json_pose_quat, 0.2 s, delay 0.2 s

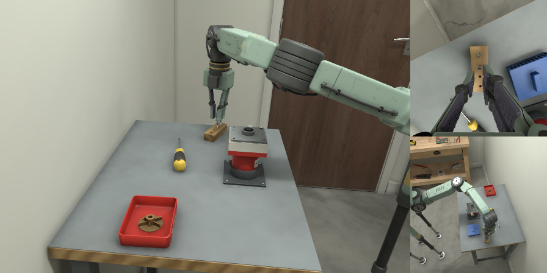R 674 -376 75, 0 1 -100, -83 56 1, 15. Base. Camera 820 630 473, -10 -90 -43, -100 9 4
{"arm": {"position": [0.674, -0.376, 0.075], "rotation": [0.001, -0.472, 0.882, 0.004], "gripper": 0.015}, "base": [0.000, 0.000, 0.000]}

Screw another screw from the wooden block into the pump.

{"arm": {"position": [0.673, -0.376, 0.072], "rotation": [0.002, -0.471, 0.882, 0.003]}}
